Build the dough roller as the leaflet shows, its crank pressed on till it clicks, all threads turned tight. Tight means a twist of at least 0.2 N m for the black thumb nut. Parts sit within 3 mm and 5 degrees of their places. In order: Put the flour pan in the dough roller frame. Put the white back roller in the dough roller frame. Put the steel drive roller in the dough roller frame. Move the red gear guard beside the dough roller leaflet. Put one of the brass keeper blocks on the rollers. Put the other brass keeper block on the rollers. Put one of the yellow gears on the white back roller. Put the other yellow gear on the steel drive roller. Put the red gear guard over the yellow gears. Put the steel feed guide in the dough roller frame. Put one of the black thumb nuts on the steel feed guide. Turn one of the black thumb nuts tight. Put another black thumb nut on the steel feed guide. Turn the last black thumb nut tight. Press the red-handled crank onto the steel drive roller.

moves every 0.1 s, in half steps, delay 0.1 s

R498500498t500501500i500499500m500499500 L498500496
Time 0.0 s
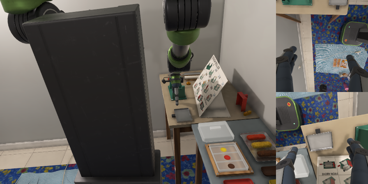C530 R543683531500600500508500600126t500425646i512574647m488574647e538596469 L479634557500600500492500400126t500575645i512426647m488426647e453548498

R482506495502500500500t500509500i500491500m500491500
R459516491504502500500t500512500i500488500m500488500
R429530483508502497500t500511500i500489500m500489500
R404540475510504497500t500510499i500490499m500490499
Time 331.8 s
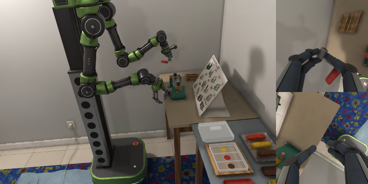C530 R524691540522598501417519447028t500476646i512522647m488522647e407646520 L550659652530565570504573431007t500514644i512486646m488494646e454649632

R566480439501528490500 L492484416564570519500
R537488459500516494500 L492496416564570519500
R518494477 L490500419564570521500i500521489
L490502419564570521500t500482492i500520491m500513494
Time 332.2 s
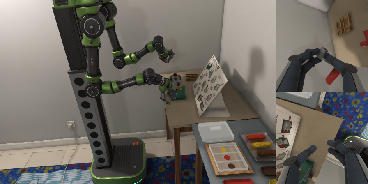C530 R535688531527596499411524460028t500477646i512522647m488522647e416649523 L550656639553544573475590465007t500514644i512486646m488494646e449650629

L492504420564570521500t500487495i500516493m500509496
L492506420564570521500
L494506420564568523500
L494508420568562527500t500484493i500517492m500510495
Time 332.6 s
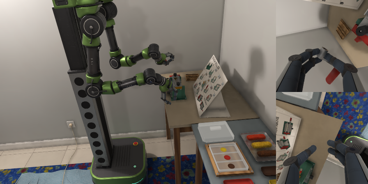C530 R535688530527596498411524461028t500477646i512522647m488522647e416649523 L549655626575527560459591510007t500515644i512487646m488494646e442650630

L494510420572556529500t500482492i500518491m500512494
L494512422574552531500t500480490i500520490m500514493
L494514422577550532500t500479490i500521490
L496514424579548534500
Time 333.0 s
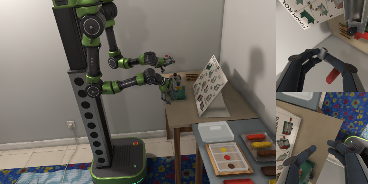C530 R535688530527596498411524461028t500477646i512522647m488522647e416649523 L549657614588520543457570556007t500514644i512487646m488494646e440651631

L496514424579546534500
L496512424579546532500
L496512422579546532500
L496512422579546532500
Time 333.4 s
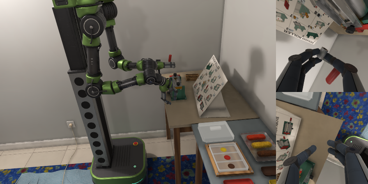C530 R535688530527596498411524461028t500477646i512522647m488522647e416649523 L549659602594522528466531589007t500514644i512487646m488494646e440650630

L496512424579546532500
L496512424579546532500
L494514424581546534500
L496514424581546534500
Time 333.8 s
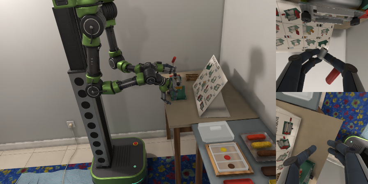C530 R535688530527596498411524461028t500477646i512522647m488522647e416649523 L549661589594529515489485598007t500514644i512487646m488494646e441650628

L496516424581546532500
L498532422580546530500
L498554424578544526500
L499586430572536519500
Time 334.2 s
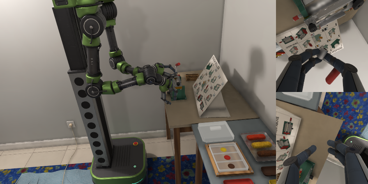C530 R535688530527596498411524461028t500477646i512522647m488522647e416649523 L549664577591542507519445581006t500514644i512487646m488494646e441650627

L499614438561530512500
L498632448550522504500
L497636456542520501500
L494618468532516500500
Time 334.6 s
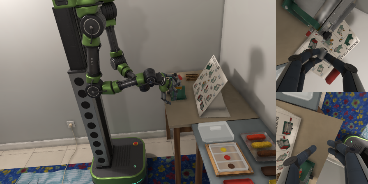C530 R535688530527596498411524461028t500477646i512522647m488522647e416649523 L549681568589545508534423554006t500514644i512487646m488494646e444650622

L492592477524514500500
L493556486
L495530492
L498510496502502500500t500485494i500518492m500510496
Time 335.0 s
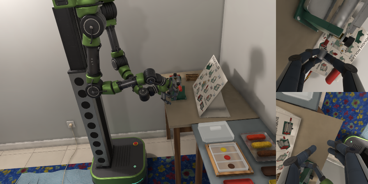C530 R535688530527596498411524461028t500477646i512522647m488522647e416649523 L548695564590543507537417541006t500514644i512487646m488494646e447648616

Lt500487495i500517492m500508496
L498502498
hold
hold
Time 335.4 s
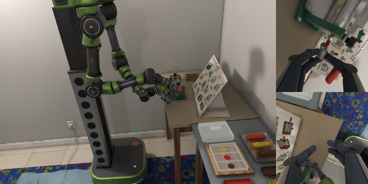C530 R535688530527596498411524461028t500477646i512522647m488522647e416649523 L548696564590543507537416540007t500515644i512487646m488494646e448648616

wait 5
R498502494
hold
hold
hold
hold
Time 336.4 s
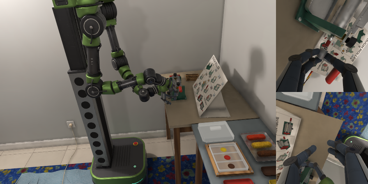C530 R535688530527596498411524461028t500477646i512522647m488522647e416649523 L548696564590543507537416540007t500515644i512487646m488494646e448648616

L500502498498498500500
L502502500496498500500
L502502502494498500500
L502502506494498500500
L501502510
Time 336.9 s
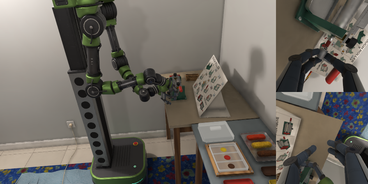C530 R535688530527596498411524461028t500476646i512522647m488522647e416649523 L549696564590544507537417543007t500515644i512487646m488494646e448648616

L499502512
L499502514
L499502514
L499502510
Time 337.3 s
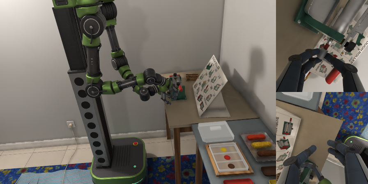C530 R535688530527596498411524461028t500476646i512522647m488522647e416649523 L549696567590544507537418544007t500515644i512487646m488494646e447649617

hold
hold
hold
L497500508t500483493i500519491m500510496
L497500516t500477489i500524488m500515493
